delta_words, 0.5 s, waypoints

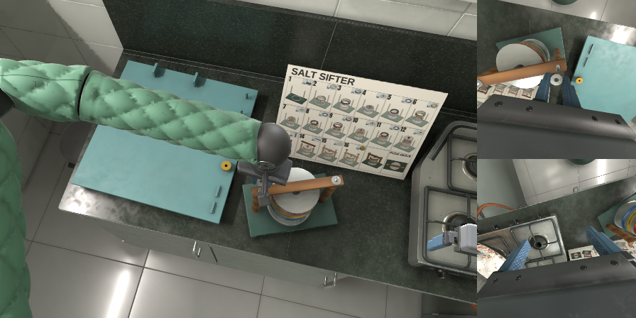R 465 784 109, 0 100 0, -97 0 24, 110. L 57 853 289, 0 100 0, -96 0 29, 23. Camera 1088, 0 93 38, 100 0 0

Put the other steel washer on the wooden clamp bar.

R right 0 L left 2 down 4 near 6 close 23
